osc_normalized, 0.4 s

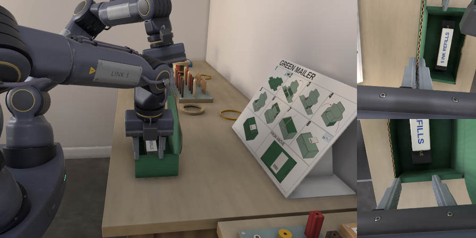R 430 -99 75, 0 22 -98, 100 0 0, 50. L 497 20 204, 19 -18 -97, -98 -1 -20, 2. Base. Camera 395 -753 445, 15 91 -39, 99 -15 4

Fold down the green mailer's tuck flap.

[-0.003, 0.002, 0.001, 0.000, 0.000, 0.000, 0.08, -0.092, 0.007, -0.049, 0.012, -0.733, 0.006, 1.00, 0.000, 0.000, 0.000]
